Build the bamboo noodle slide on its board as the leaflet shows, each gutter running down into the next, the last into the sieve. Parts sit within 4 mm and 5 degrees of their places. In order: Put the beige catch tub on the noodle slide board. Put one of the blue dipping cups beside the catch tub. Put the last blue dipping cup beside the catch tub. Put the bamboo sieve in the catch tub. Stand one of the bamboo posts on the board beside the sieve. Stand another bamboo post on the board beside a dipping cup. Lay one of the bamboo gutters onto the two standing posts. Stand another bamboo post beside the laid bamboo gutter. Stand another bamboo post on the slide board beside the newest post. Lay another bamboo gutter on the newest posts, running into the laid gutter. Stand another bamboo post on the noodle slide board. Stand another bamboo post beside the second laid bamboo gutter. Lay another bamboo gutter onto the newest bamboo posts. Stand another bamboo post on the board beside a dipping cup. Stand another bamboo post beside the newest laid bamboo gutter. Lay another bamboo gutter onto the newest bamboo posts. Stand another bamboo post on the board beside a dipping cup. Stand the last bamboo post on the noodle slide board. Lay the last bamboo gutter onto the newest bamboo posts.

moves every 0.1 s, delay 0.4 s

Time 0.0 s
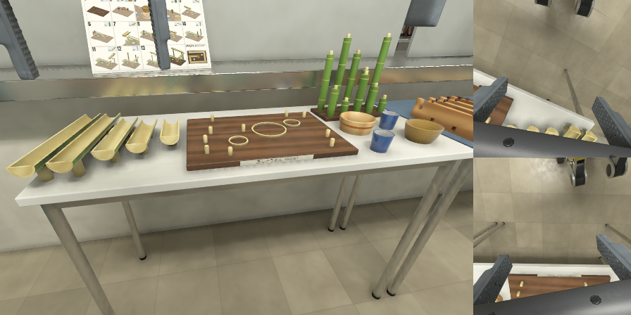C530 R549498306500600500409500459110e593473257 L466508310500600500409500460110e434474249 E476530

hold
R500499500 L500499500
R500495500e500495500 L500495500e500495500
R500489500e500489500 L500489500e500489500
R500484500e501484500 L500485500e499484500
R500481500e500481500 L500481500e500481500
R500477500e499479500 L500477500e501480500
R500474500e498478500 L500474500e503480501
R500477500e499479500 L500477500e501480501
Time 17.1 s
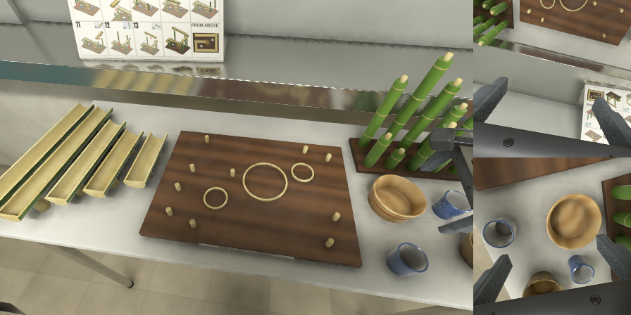C551 R591592301502599513515487598110e629526234 L525506342514589542402506519110e452471293 E508552

L527475513523513486500e488511510
L528470507524515486500e487510509
L528466501526518486500e487510508
L526463493527520486500e485510507
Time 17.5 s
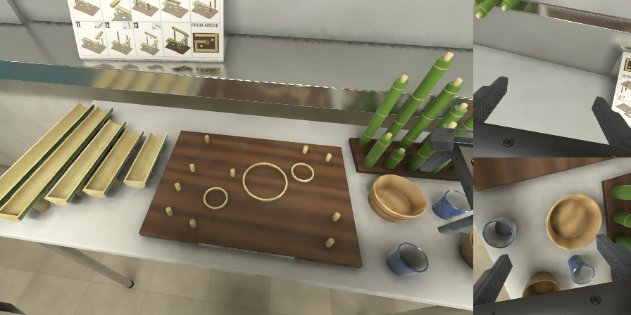C551 R591592301502599513515487598110e629526234 L536501351535568564408514536110e448476297 E508552

L523462484527523488500e484510506
L520464475528525490500e484510506
L517470465529526493500e483509505
L513480455529528496500e483509504
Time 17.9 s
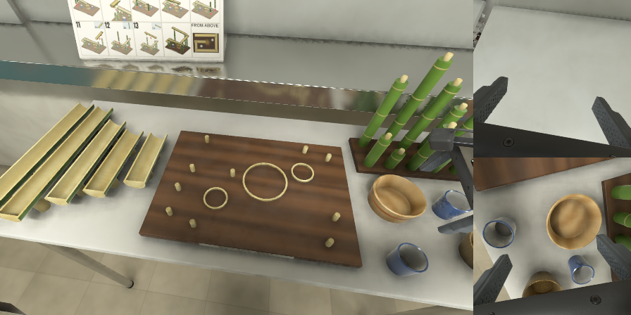C551 R591592301502599513515487598110e629526234 L548486351565531570424514564110e442480301 E508552

L508491448529530500500e482509503
L502505444528530504500e482510502
L495518441527530507500e482510502
L489531441527530510500e482509501
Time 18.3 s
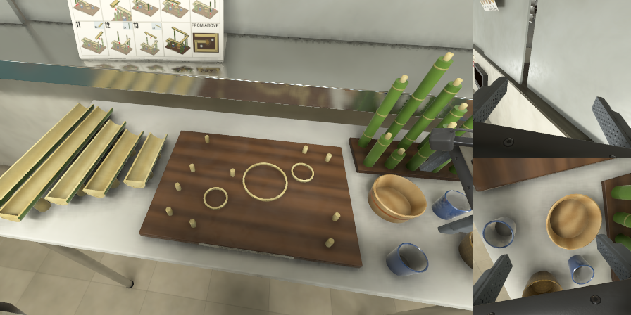C551 R591592301502599513515487598110e629526234 L555473336590497544456487589110e435484302 E508552

L483543445526529514500e483509501
L476553451524527517500e484509500
L469559458523525519500e484508499
L463563466523523521500e485508498
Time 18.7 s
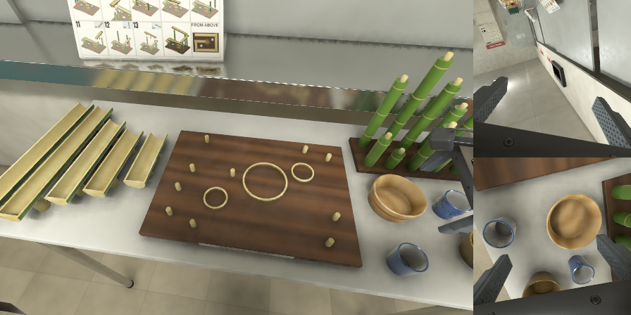C551 R591592301502599513515487598110e629526234 L553480310600498497501447585110e427487303 E508552

L458565476522521522500e486508498
L455564486521519523500e487507498
L452560494520516524500e488506498
L450555501519514524500e489506498
